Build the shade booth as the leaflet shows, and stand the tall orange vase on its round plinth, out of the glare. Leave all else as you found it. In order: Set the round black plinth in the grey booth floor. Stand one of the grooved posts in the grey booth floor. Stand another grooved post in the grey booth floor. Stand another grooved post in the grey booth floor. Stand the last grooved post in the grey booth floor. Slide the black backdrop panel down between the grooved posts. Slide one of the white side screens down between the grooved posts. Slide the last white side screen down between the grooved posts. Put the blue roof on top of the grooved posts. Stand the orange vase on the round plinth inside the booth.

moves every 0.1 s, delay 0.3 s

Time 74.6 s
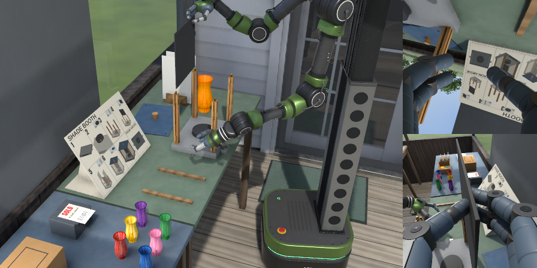C533 R492692768455530416411493545000t500494645i512509646m488508647e574721819 L499794677438556555446521419038t500528645i512473646m488473647e619746699

Ri500479488
hold
hold
hold
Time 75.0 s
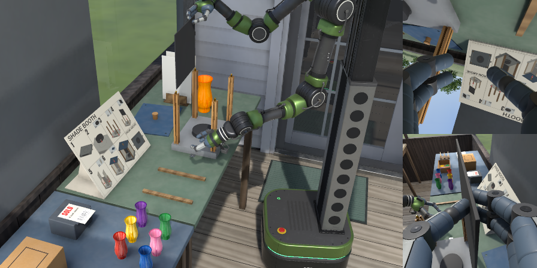C533 R492692768455531416411493545000t500494645i512509646m488508647e574721819 L499794677438556555446521419038t500528645i512473646m488473647e619746699

hold
hold
R502501501
R502504501499499500500
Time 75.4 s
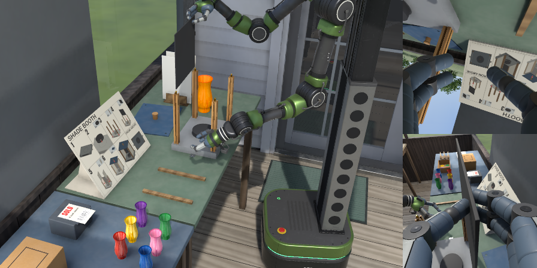C533 R492692768455531416411493545000t500494645i512509646m488508647e574721819 L499794677438556555446521419038t500528645i512473646m488473647e619746699

R502507501
R502510501
R502511501
R502512501
R501510499
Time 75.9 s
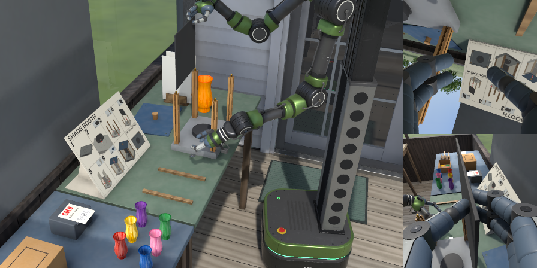C533 R492693768456530416411493544000t500494645i512509646m488508647e574721819 L499794677438556555446521419038t500528645i512473646m488473647e619746699

R501507498
R502508501498500501500
R503509505497500501500
hold
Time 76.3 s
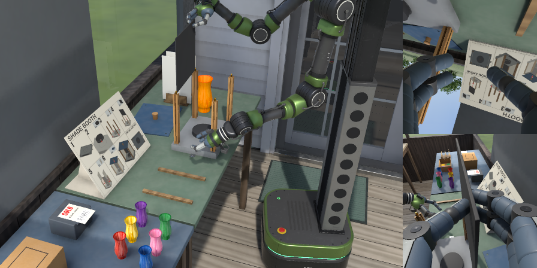C533 R492697768456530415410494544000t500494645i512509646m488508647e576723819 L499794677438556555446521419038t500528645i512473646m488473647e619746699

R503504505
hold
hold
hold
